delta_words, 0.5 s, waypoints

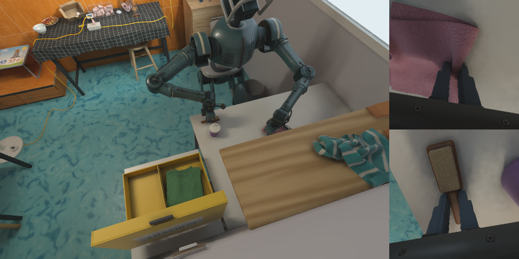R 61 952 623, 0 100 0, 27 0 -96, 15. L 435 955 518, 9 99 5, -82 10 -57, 13. Base. Camera 1730, -2 86 50, 100 3 0

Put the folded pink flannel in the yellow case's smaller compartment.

R right 0 tipaway 0 close 15 L right 1 down 3 close 8 B500500500
